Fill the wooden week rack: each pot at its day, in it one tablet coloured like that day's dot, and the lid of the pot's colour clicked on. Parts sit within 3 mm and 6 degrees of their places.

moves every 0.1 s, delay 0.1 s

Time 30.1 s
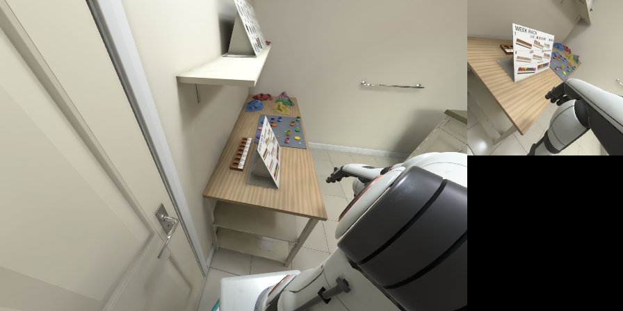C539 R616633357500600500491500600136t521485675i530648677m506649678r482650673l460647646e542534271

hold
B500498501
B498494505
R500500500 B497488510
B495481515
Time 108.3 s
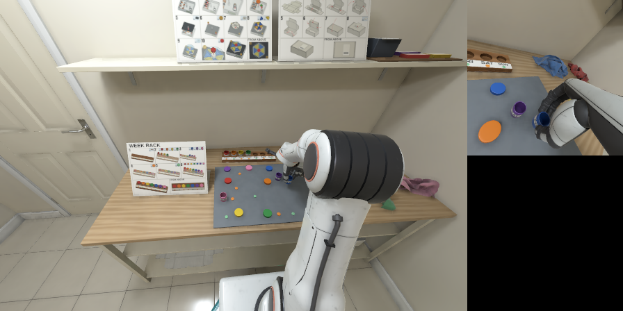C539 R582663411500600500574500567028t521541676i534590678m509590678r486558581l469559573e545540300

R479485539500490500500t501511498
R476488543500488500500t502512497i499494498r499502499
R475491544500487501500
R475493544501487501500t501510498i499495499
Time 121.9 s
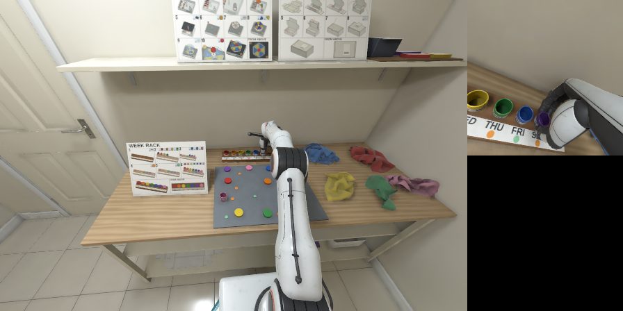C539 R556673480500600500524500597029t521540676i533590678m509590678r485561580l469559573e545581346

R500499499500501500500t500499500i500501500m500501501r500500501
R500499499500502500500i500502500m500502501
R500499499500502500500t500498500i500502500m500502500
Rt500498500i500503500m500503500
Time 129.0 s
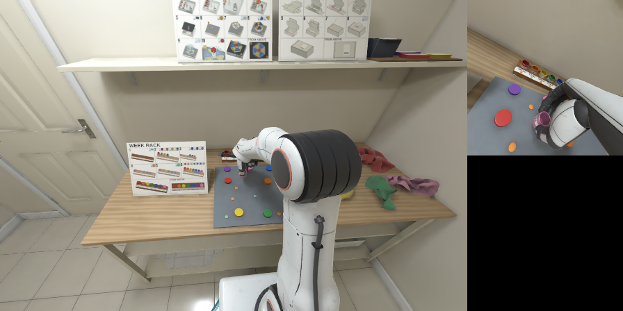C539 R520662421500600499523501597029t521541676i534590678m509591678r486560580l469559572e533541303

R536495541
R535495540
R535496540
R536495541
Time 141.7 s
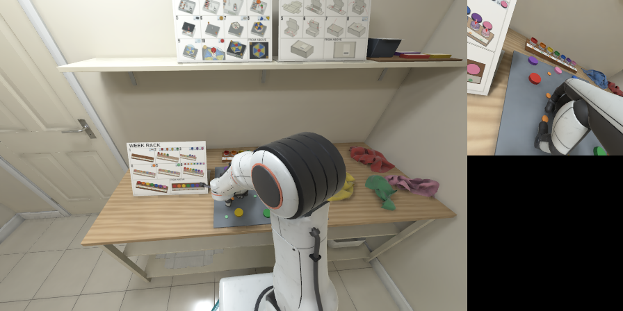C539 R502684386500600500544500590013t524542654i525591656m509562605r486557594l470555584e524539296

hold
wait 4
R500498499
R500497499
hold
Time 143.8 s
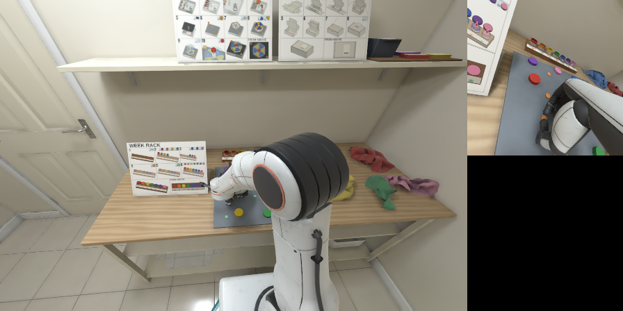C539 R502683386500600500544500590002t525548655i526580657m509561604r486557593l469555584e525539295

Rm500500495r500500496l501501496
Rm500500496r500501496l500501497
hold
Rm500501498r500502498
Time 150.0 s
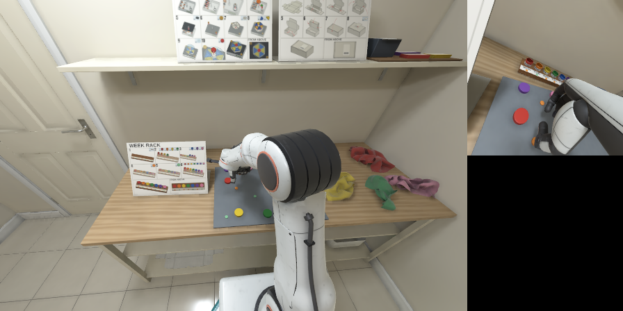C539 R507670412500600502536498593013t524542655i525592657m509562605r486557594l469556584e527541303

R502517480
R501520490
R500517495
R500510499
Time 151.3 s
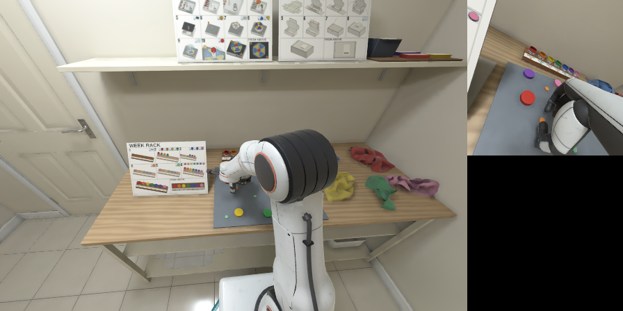C539 R507679405500600500537500593013t524542655i525592657m509562605r486557594l469556584e526542303

R501508499i500495500
R500507499t501502500i501494500
R500504499t500502500i501494500
Rt500502500i501494500
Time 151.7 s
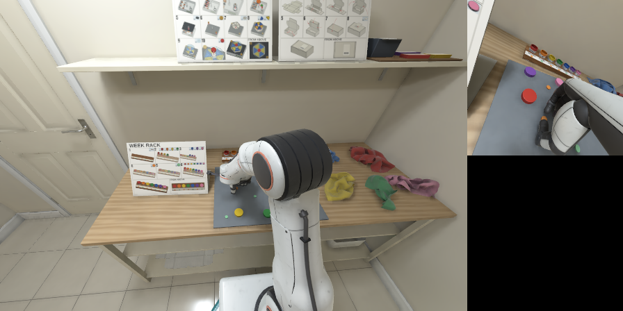C539 R507682405500600500537500593005t524547655i525586657m509562605r486557594l469556584e526543305

R501499499t500503500i500496500
Rt500504500
Rt500501499i500497498m500500499
Rt501502498i501495497m500500496r500500496l501501496
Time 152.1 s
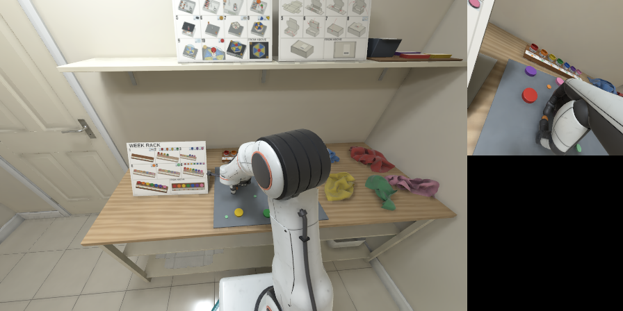C539 R507683405500600500537500593001t524549656i526582658m509562605r486557594l469556584e526543305

R501498499m500500495
R501492500t501504498m500500495r500500496l501501496
R501484501t500504498i500497499m500500495r500500496l500501497
R501479506r500501496l500500497
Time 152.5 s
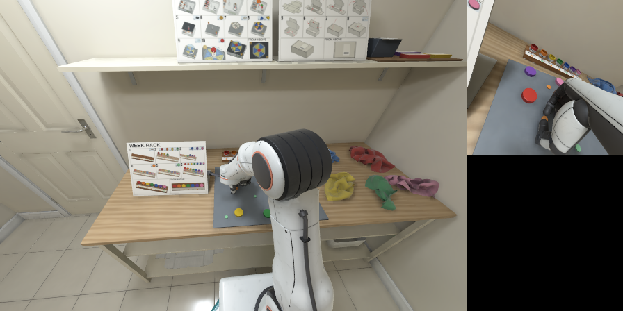C539 R507682404500600500537500593002t525548655i526580657m509562600r486557589l470557580e526542304

R503479513500499500500
R505483528500497500500
R506489541500496500500
R507491551500496500500
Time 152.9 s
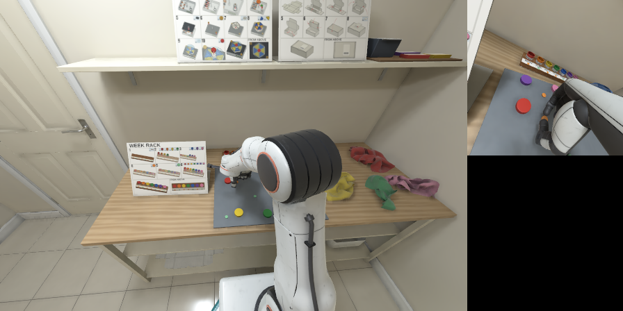C539 R508673411500600500535500594002t524548655i526581657m509562597r486558586l469557578e527542304

R508490553500496500500
R508490553501496500500
R508490552501495500500t500504498i501496498m500501499
R508490551501495500500t500505498m500501498r500501499l501501499
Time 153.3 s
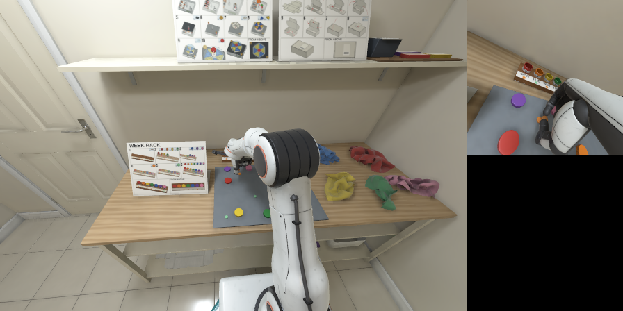C539 R511670434500600499529501596002t524548655i526581657m509562597r486558586l469557578e527549316

R508490551502496501500i501495498m500501498r500501498l501501498
R508490550502496501500m500500497r500501497
R508490552502496500500r499501497l500501498
R507491547502496500500m500500498
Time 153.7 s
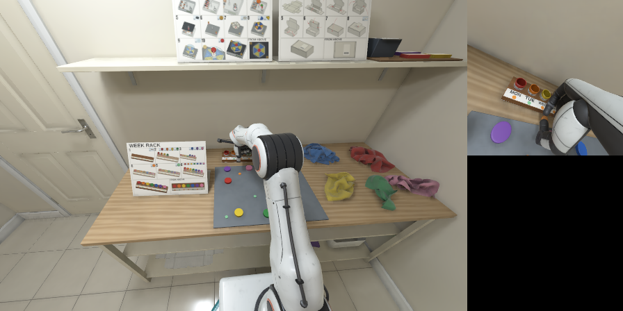C539 R514666456500600498522502598002t524548655i526581658m509563594r486559584l470558576e529559330

R506493543502497500500
R506497535502498500500
R504502527
R503511516
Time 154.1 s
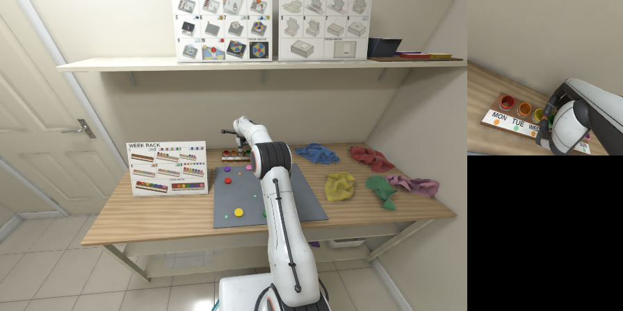C539 R517664475500600499517501599002t524548655i526581658m509563592r485559582l469559575e529574342

R501517508
R501517502
R501510500
R501504499
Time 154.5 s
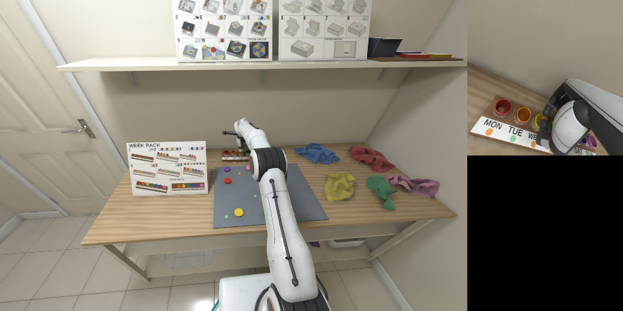C539 R517670479500600499517501599002t524548655i526581658m509563592r485559582l469559575e529580346

hold
R500499499
hold
hold
hold
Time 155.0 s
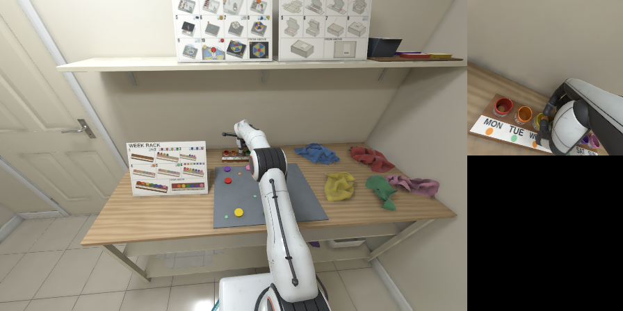C539 R517672480500600500517500598002t524548655i526581658m509563592r485559582l469559575e529581346

hold
Rt500503499i500497499
R501499499500501500500t501500500i500499500
Rt500499500i500501500
R500499499500502500500t500498500i500502500
Rt500497500i500503500
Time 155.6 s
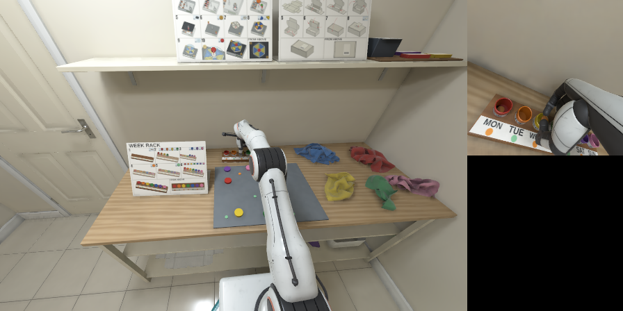C539 R517672479500600500518500598003t524548655i526581658m509563592r485559582l469559575e529581346

R500497499500501500500t500493500i499509499m500499506r500499503l501498503
R501492499500501500500i499509499m500500508l500498505
R501486498t500498499i499506499m500500509r500498508l500500505
R500483494500501500500m500500507l500500504
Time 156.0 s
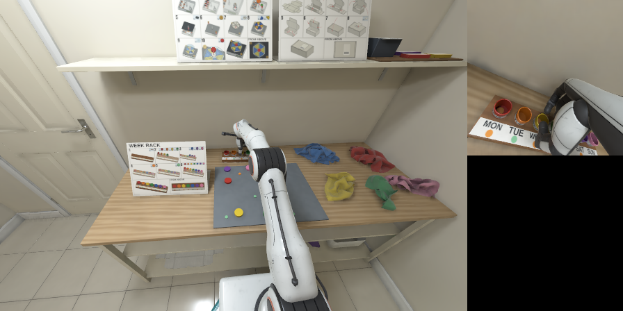C539 R517670479500600500520500598013t524542655i525589657m509562598r486558585l469557577e529580346

R499485488500502500500t500501500m500500503r500499506
R498493477500502500500m500500503l501500502
R497500467500503500500r500500503l501500502
R497504458500504500500
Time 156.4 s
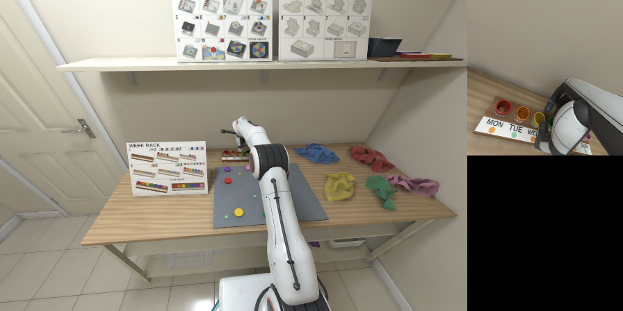C539 R517665474500600500523500597013t524542655i525591657m509562604r486557592l469557582e529573341

R496506453500505500500l500499501
R496507451499506500500
R496507450498506500500l501499501
R497506454499505500500
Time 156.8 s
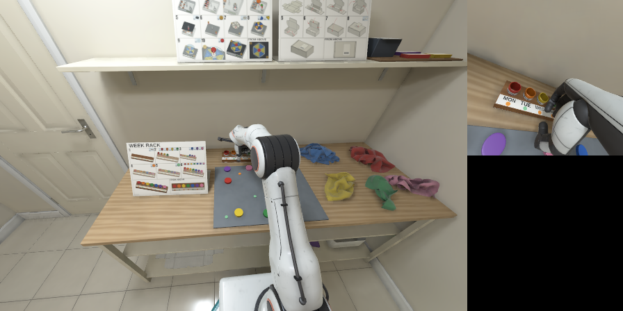C539 R515668455500600501530499595013t524542655i525591657m509562605r486557594l469556583e528558329

R497506458499504500500
R497507467498503499500
R499510476498502499500
R500516486
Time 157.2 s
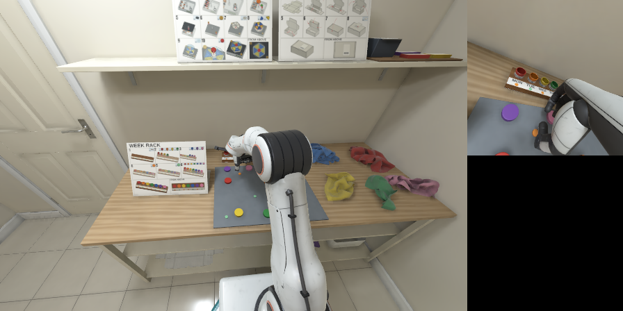C539 R513670438500600501536499593013t524542655i525591657m509562605r486557594l470556584e527550319

R500520493499501500500
R500517497
R501510498
R501503499
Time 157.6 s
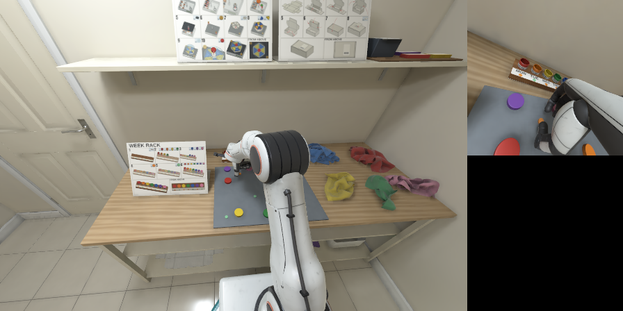C539 R513678434500600500537500593013t524542655i525591657m509562605r486557594l470556584e526551320

hold
hold
hold
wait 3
R501503499t500505500i500495500
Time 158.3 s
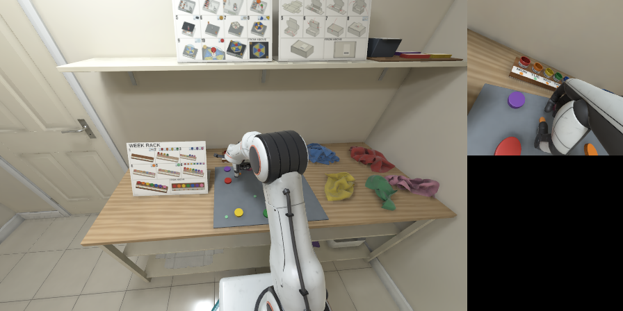C539 R513679434500600500537500593013t524542655i525591657m509562605r486557594l470556584e526552320

R502506499
R502508499i501495500
R501506500t500502500i501494500
R501504499t500502500
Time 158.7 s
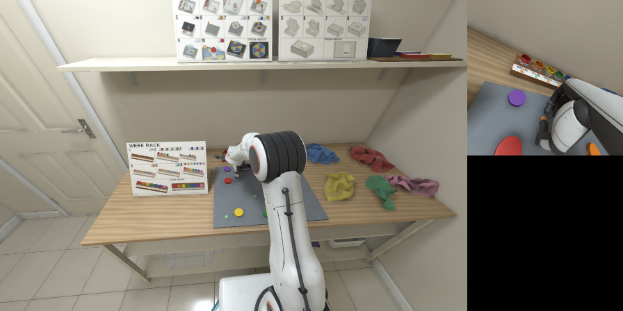C539 R513682434500600500537500593006t524547655i525586657m509562605r486557594l470556584e526553322

Rt500503500i500495500
Rt500503500i500496500
Rt500504500
Rt500500499i500498499
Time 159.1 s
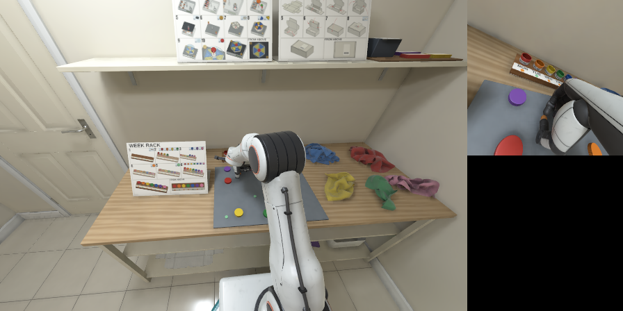C539 R513683434500600500537500593001t524549655i526581658m509562605r486557594l470556584e526553322

Rt501503498i501496497m500500497r500501497l500500498
R500498500m500499495r500500496l501500496
R500492500t501505498i501495498r500500496
R501486500m500500495r500500496l501501496
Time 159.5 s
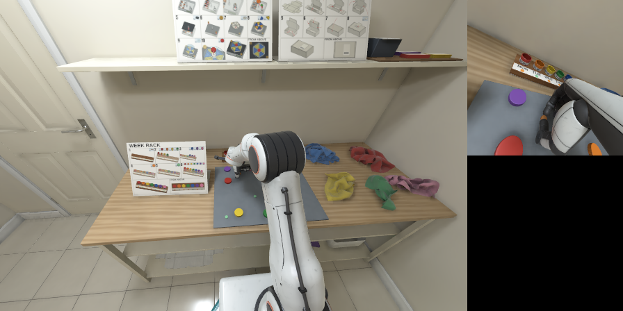C539 R513682434500600500537500593001t524548655i526581657m509561601r486557591l470556581e526553322

R502480502m500500495r500500496l501501497
R504479507500499500500m500500496r500501496l500501497
R508482517500498500500m500500496r500501496l500501497
R511487527500497500500
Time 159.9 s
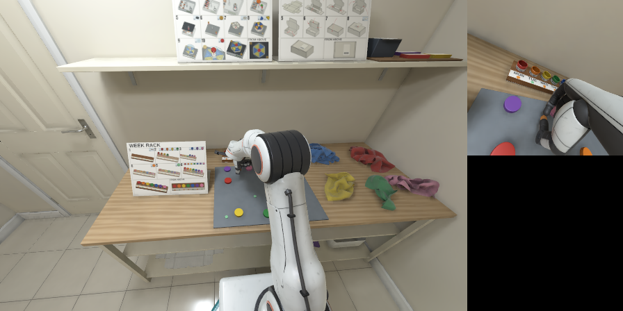C539 R514674437500600500536500593001t524549655i526581657m509561596r486557586l470557577e527551320

R514489536500497500500m500501497r500501497l500501498
R516488540500497501500
R517487542500496501500m500501498r500502498
R517487542501496500500
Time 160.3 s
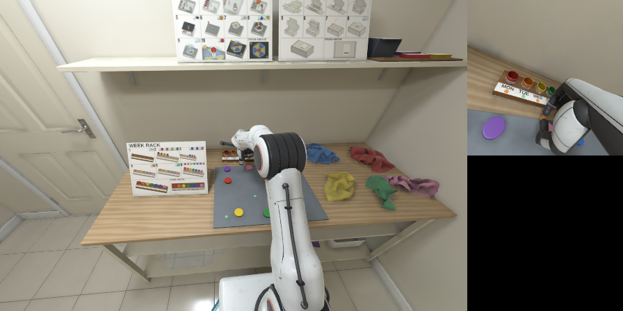C539 R520670453500600499531501595002t524549655i526581657m509562592r486558583l469559575e529556327

R516488540501496500500
R516488540501496500500
R515490535
R512492529502498500500
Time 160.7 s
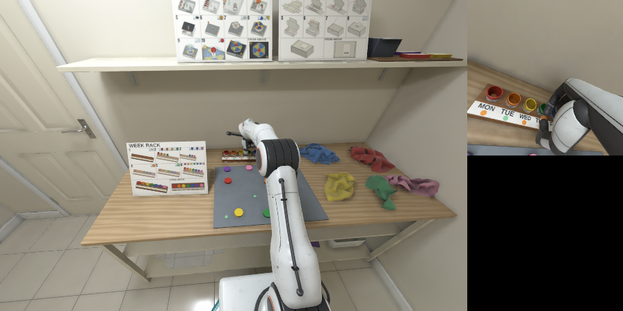C539 R527665470500600498526502597002t524549655i526581657m509563591r486560582l469559575e532567337

R509497522
R506503515
R504512509
R502517504501500500500
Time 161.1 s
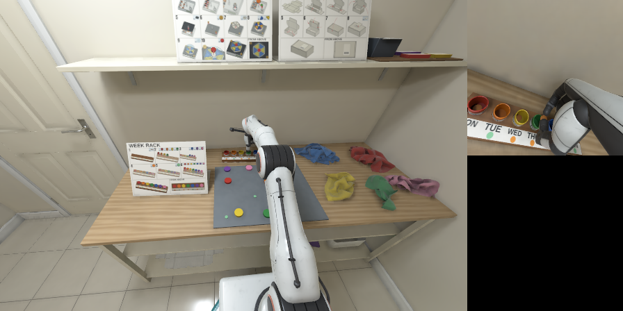C539 R530665479500600499524501597002t524549655i526581657m509563591r486560582l469559575e534577344

R501516500
R501508500
R501504499
R500501499
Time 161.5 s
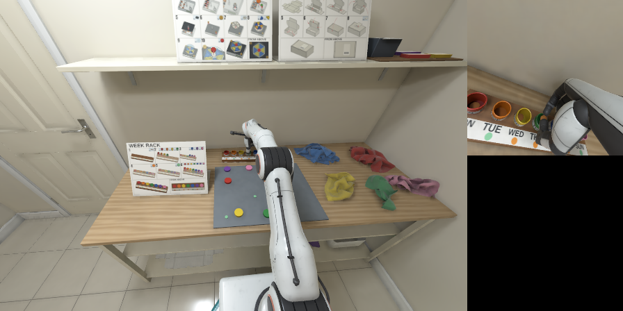C539 R531671480500600500524500597002t524549655i526581657m509563591r486560582l469559575e534580346

hold
hold
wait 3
R501499499500499500500t500502499i500498499
R501499499500498500500t499500500i500499500
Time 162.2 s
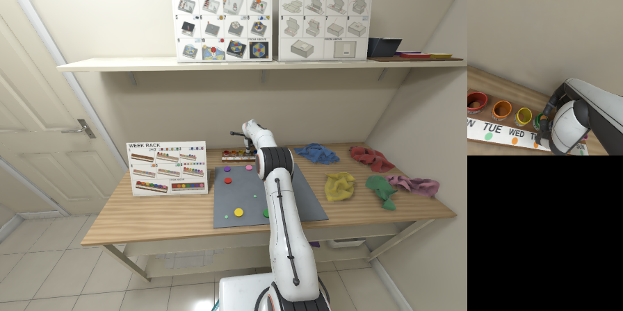C539 R530671480500600500524500597002t524549655i526581657m509563591r486560582l469559575e534580346

Rt500499500i500501500
R500499499500499500500t500498500i500502500
R500499499500498500500t501497500i500504500m500500501r500500501
R500498499t500493500i499509500m500499507r500498506l500499502
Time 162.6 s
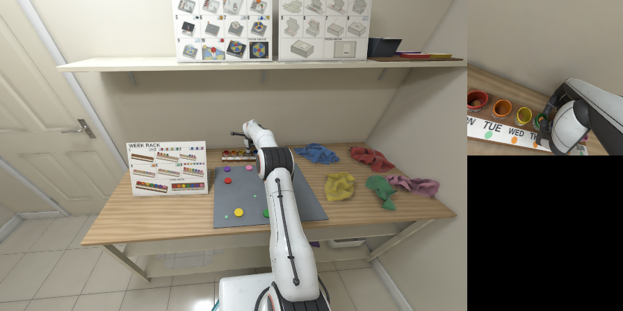C539 R530671480500600500522500598003t524548655i526581657m509563591r486560582l469559575e534580346

R501492498i499508499m500500509r500498506l501496505
R501485496t500497499m499500509r499500505l501497505
R503482488500498500500m499500507r499501505l501498504
R506484479500496500500t500501500m500500503r500500503
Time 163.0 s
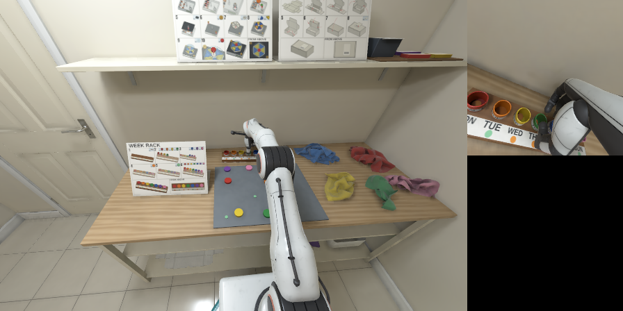C539 R531669479500600500521500598014t524541655i525590657m509562600r486558588l470555579e535578345

R510490468500495500500m500500503r500500503l501500503
R512497459500494501500r500499502
R513501452500492501500r500499502l500500502
R514501451499491500500l500501502
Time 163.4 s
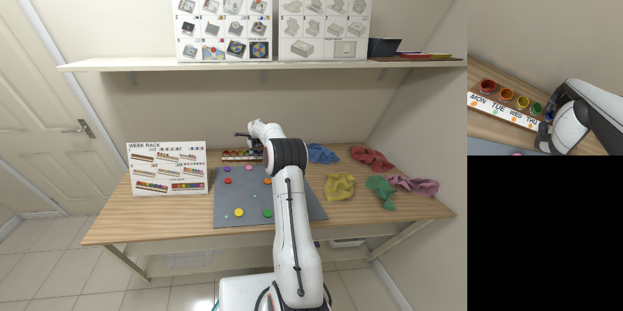C539 R534665467500600501513499599013t524542655i525591657m509562605r486558592l470555583e538564335

R513502453499491500500r500500501
R512502458499492500500
R510501464498493501500
R510501467498493501500
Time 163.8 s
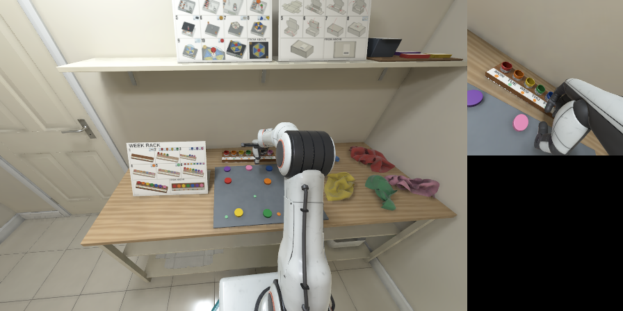C539 R540665448501600502501498600013t524542655i525591657m509562605r486557594l470556585e541551322

R508501471499493500500
R508501472499494500500
R507500474499494501500
R508501474499494501500
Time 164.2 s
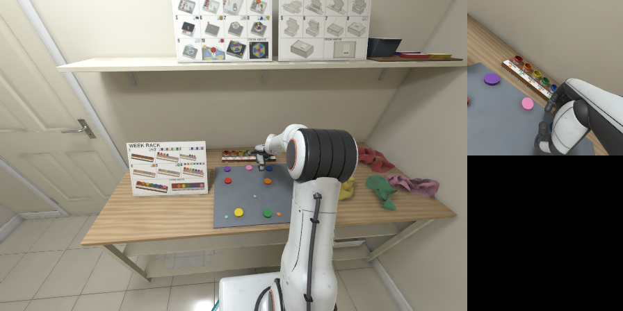C539 R543666434501600501491499600013t524542655i525591657m509562605r486557594l470556585e543546313

R508501472499493500500
R507501471499493500500
R508501470499493500500
R509502469499493500500
